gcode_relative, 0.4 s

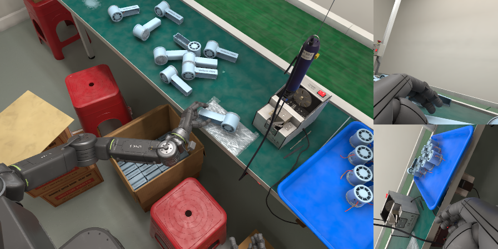R 496 -318 118, 56 82 9, 74 -45 -49, 75, tips 13 -5 104, 17 83 105, 3 83 105, -11 84 102, -24 84 88. L 732 52 38, 91 -24 -33, -38 -78 -50, 38, tips 13 -14 105, 20 -64 105, 5 -64 105, -8 -34 55, -18 -33 50. Camera 299 -307 870, 36 38 -85, 73 -68 0

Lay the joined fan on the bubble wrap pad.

T1 G91 G1 X0.0 Y0.0 Z0.0 A0.0 B0.0 C0.0 S75.8
T2 G91 G1 X-4.4 Y0.5 Z3.0 A0.0 B0.0 C0.0 S49.8
T2 M100 (thumb) -0.1 5.1 0.0
T2 M100 (index) 0.0 -4.6 0.0
T2 M100 (middle) 0.1 -5.4 0.1
